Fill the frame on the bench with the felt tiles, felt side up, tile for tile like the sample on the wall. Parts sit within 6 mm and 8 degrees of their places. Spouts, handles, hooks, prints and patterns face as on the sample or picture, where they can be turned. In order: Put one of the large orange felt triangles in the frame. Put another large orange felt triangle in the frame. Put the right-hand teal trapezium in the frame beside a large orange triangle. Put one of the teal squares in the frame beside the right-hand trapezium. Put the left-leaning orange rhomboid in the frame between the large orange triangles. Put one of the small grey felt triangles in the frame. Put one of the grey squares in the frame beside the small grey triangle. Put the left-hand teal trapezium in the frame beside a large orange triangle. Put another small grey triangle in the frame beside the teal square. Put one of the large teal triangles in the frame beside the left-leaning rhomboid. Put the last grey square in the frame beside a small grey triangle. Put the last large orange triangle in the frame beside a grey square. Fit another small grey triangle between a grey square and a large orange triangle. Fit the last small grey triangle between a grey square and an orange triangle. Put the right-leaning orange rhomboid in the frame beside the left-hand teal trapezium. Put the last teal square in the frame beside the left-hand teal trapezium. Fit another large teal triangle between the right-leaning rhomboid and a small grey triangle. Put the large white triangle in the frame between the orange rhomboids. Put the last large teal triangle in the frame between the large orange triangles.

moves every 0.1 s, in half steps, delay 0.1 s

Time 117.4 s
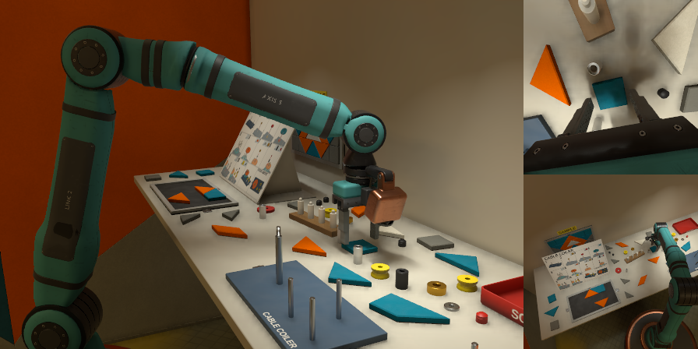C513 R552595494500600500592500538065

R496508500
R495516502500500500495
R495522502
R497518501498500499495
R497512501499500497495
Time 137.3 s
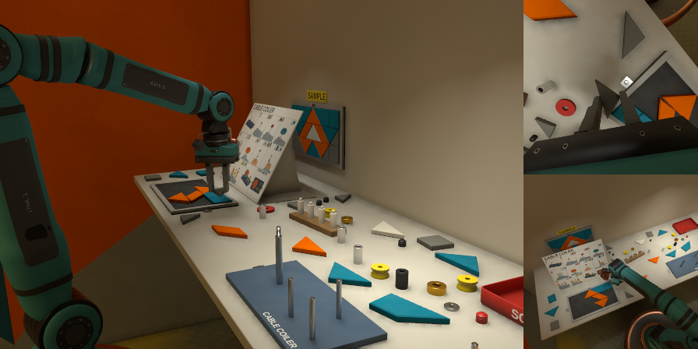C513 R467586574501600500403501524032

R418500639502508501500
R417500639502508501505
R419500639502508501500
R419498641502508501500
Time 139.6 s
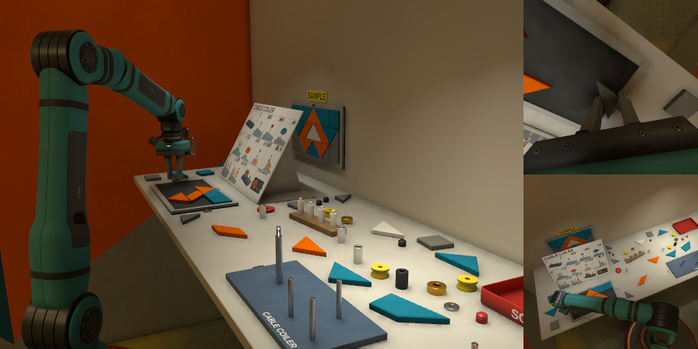C513 R423594652500600500408500539029

R503512497
R501508497
R501504497500502500512
R499502498
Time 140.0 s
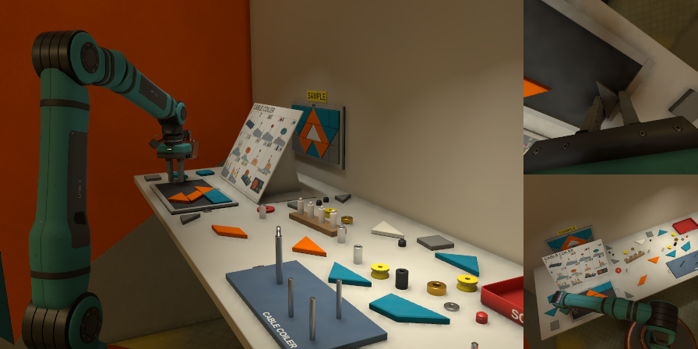C513 R424597652500600500409500541029

R499500498501500502500
hold
hold
hold
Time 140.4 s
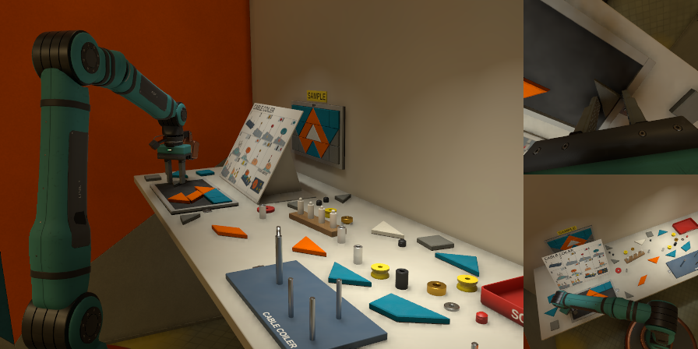C513 R424597652500600500409500541041

R498480496
R499460498
R492436506500506500500
R481428517500516500524
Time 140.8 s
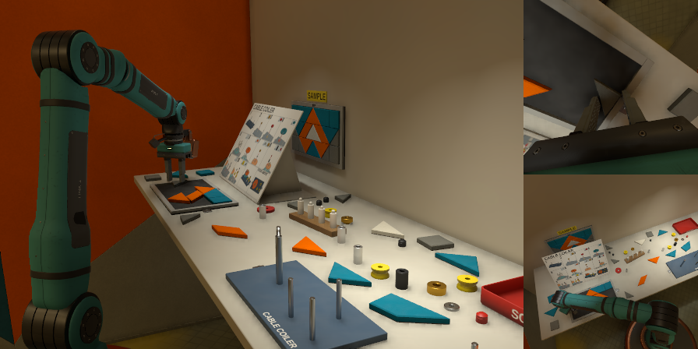C513 R424595652499600500409499541041

R460444538500532500500
R442468559500548500500
R426488577500562500500
R416494586500570500500
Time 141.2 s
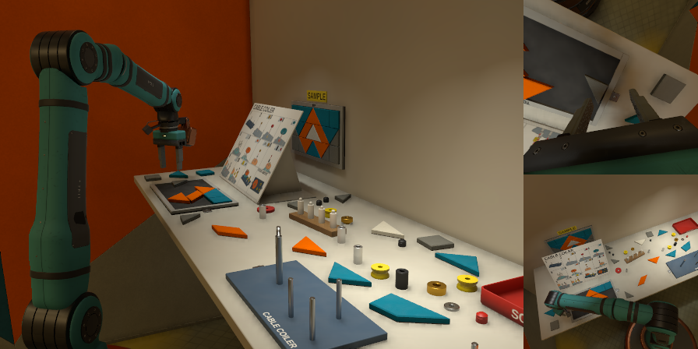C513 R418585657500600500416499555065

R414496587500572500500
R415500585500570500500
R431520570500558500500
R448538552502544501500
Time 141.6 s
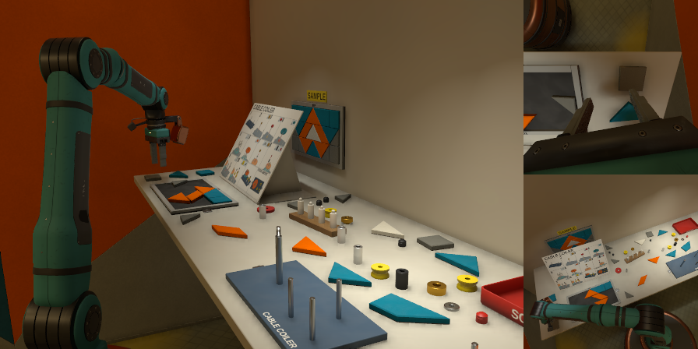C513 R404585673500600500446500584065

R469548529502526501500
R486544511
R495528502
hold
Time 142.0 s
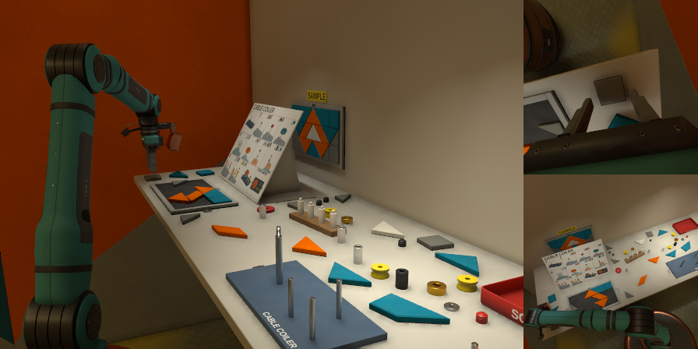C513 R397593680500600500464500593065

R499502497
hold
hold
hold
hold
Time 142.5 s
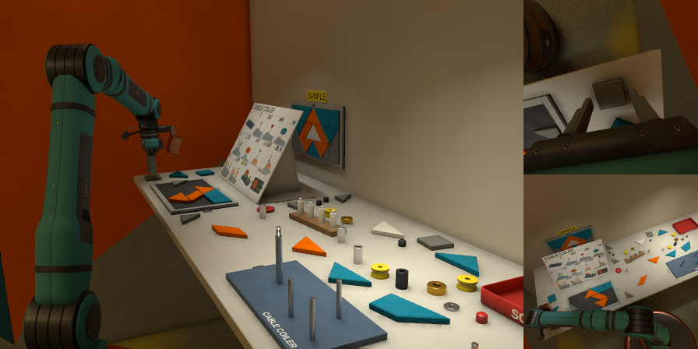C513 R397595680500600500464500593065

R501508498
R501518496500500500495
R501524496
R501520498500500500495
R501512498
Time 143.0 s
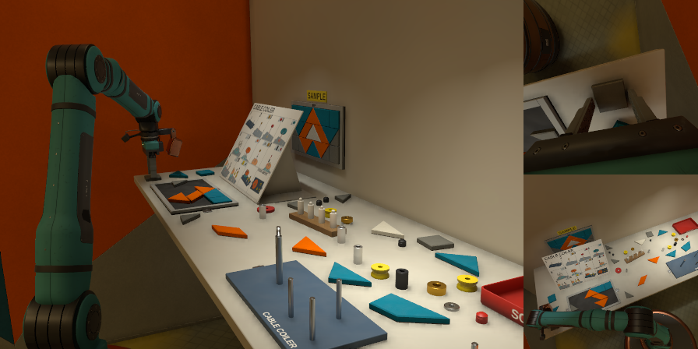C513 R397597680500600500464500593060

R501508498500500500495
hold
hold
R501502498500500500495
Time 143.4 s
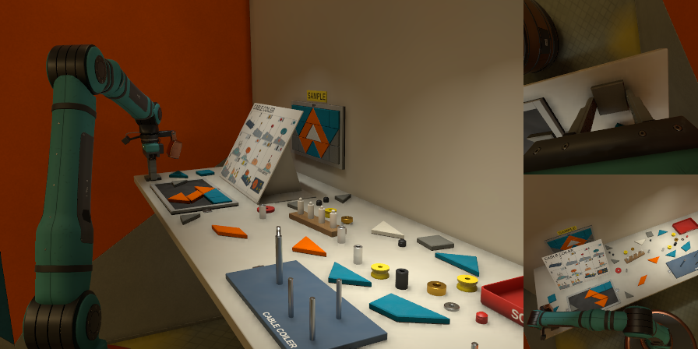C513 R397599680500600500464500593053

hold
R501502498500500500505
R499500497
R499486497500500500505
R500468496
R505438487
R513420473500500500505
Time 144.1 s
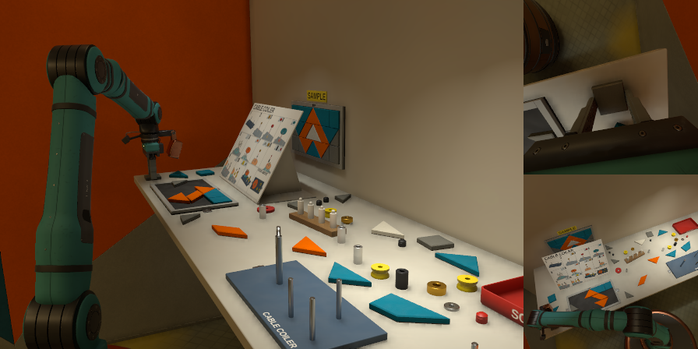C513 R397598680500600500464500593051

R527430446
R539454421500498500500
R550478399
R554490388
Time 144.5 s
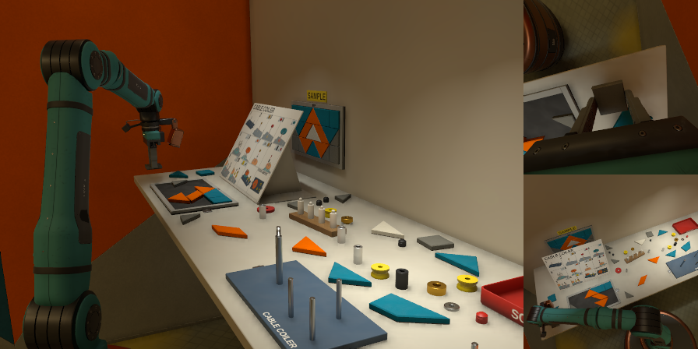C513 R401587672500600500464500593050

R556496385500498500500
R555500388
R548516407501498498500
R535532430
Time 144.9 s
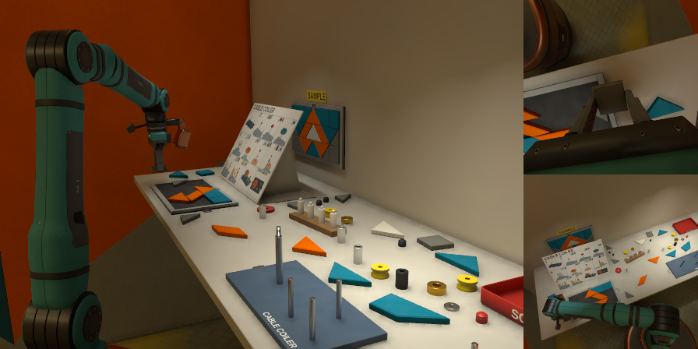C513 R410586654499600500463499593050

R521544459
R508542480498498499500
R503528493
hold
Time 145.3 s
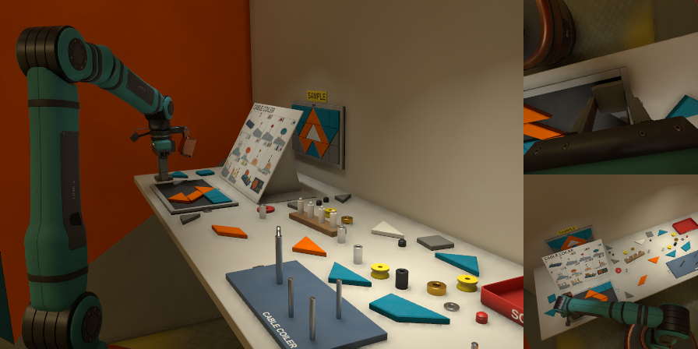C513 R415592645500600500462500592050

hold
hold
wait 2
R501504498
R501510498
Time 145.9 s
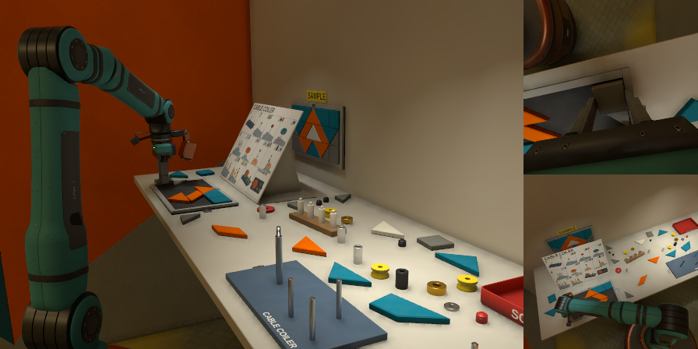C513 R415594644500600500461500592050

R501512498
R501510498
R501506498
R499504497500502500510
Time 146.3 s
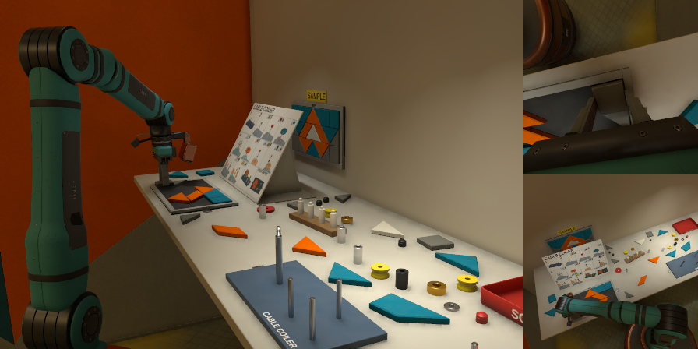C513 R415596645500600500461500592050

R499500497500502500508
hold
hold
hold
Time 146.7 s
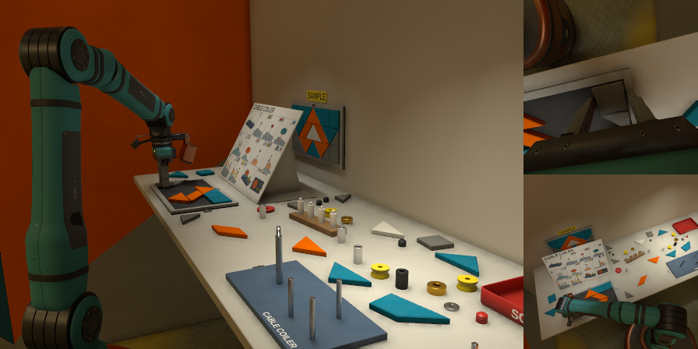C513 R415597645500600500462500593058

hold
R502478496
R502456494
R509434482500502500500
R521428465500506500506
R542446433500510500500
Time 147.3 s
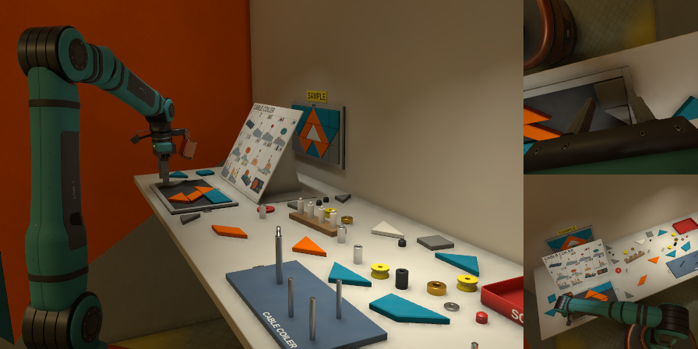C513 R415592644500600500462500593058

R560470401500516500500
R575490379500520500500
R582496368500524500500
R585498363500524500500
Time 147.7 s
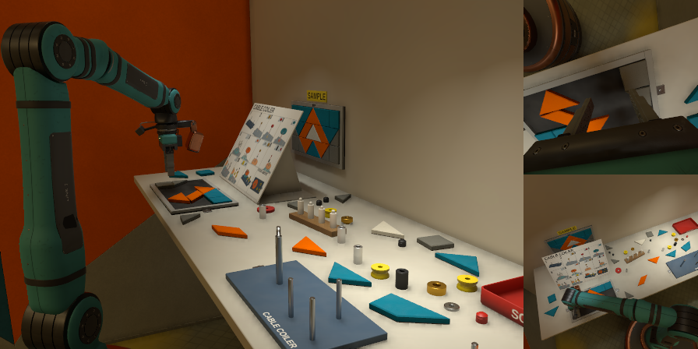C513 R425585630500600500470500595064

R585498362501524498500
R587498362500524498500
R588498362498524498500
R587500362498524500500
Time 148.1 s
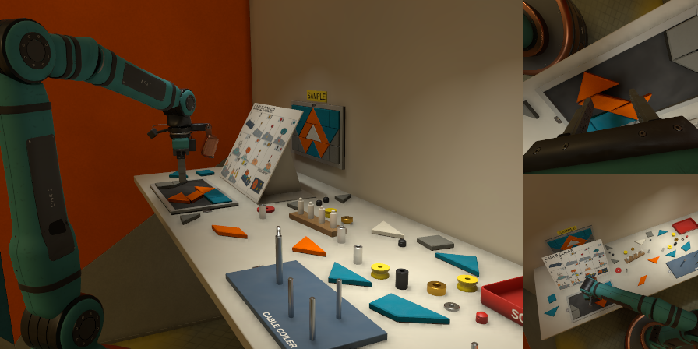C513 R439585607499600501484499599064

R587498362498524498500
R586498361498524498500
R587498360498524498500
R586498361498522498500
